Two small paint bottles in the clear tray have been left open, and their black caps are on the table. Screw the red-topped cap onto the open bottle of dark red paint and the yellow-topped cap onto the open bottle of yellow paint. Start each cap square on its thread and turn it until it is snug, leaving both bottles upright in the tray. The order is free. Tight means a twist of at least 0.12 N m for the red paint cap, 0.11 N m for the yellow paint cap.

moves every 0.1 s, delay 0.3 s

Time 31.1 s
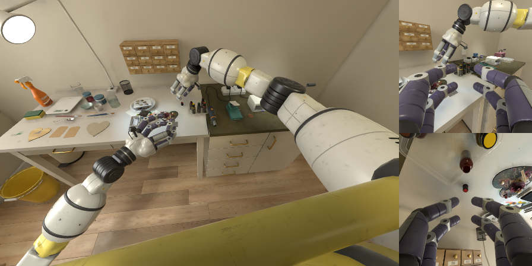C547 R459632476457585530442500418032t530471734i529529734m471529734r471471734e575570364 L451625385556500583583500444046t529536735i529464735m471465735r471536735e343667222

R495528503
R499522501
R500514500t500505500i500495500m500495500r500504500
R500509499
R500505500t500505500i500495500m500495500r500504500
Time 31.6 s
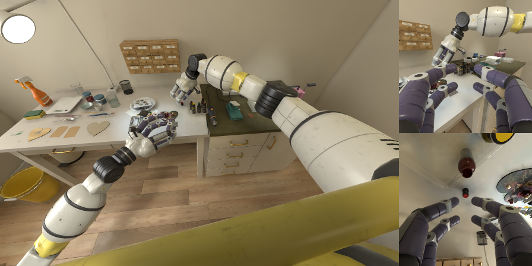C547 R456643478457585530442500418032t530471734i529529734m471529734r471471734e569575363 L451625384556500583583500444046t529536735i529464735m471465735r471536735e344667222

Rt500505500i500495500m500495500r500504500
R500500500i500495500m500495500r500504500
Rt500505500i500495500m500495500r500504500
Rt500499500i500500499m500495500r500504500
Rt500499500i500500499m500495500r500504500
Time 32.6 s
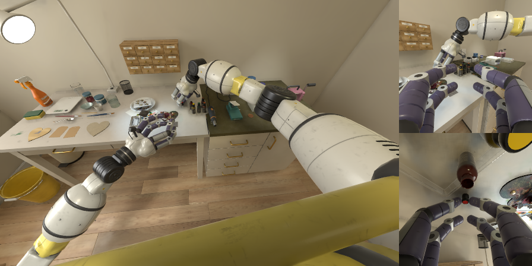C547 R456647478457585531442500419018t530478735i529522734m471516735r471482734e570577363 L451625384556500583583500444046t529536735i529464735m471465735r471536735e343667222

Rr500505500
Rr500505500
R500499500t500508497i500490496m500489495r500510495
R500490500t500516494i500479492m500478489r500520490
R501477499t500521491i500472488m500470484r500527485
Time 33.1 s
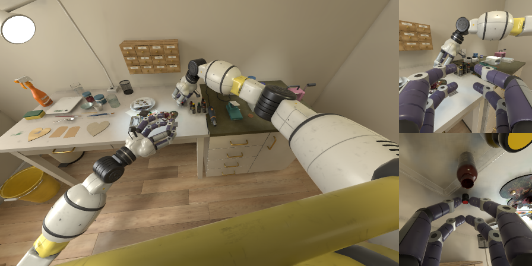C547 R456647478457585531442500419018t530478735i529522734m471511735r471487735e570577363 L451625384556500583583500444046t529536735i529464735m471465735r471536735e343667222

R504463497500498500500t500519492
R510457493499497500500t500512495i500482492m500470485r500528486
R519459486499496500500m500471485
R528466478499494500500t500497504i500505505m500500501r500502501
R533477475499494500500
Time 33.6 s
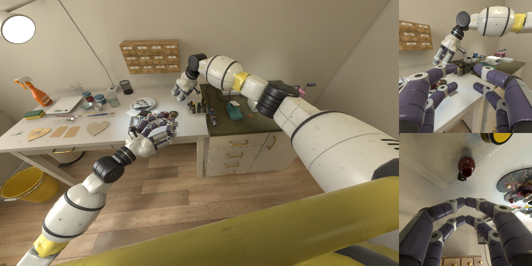C547 R457638478456584531443501418000t530489731i529509730m471509734r471490734e572573364 L451625385556500583583500444046t529536735i529464735m471465735r471536735e343667223

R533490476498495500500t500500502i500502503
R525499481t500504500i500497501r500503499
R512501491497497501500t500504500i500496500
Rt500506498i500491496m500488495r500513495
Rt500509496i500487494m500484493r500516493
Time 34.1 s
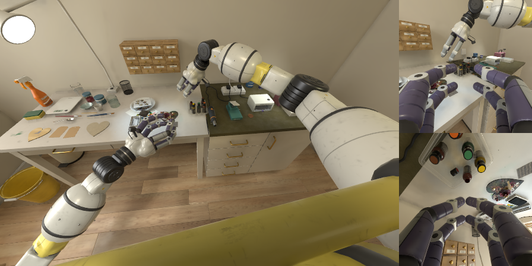C547 R471623467455584530448503414001t530487734i529513734m471511736r471488736e596568364 L451625384556500583583500444046t529536735i529464735m471465735r471536735e343666223

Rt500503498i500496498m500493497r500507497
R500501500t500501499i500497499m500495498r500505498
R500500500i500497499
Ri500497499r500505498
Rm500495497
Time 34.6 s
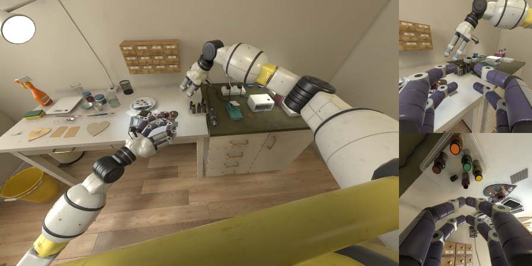C547 R474623464453584526451500413000t530490734i529511734m471510735r471490735e599569364 L451625384556500583583500444046t529536735i529464735m471465735r471536735e343667222

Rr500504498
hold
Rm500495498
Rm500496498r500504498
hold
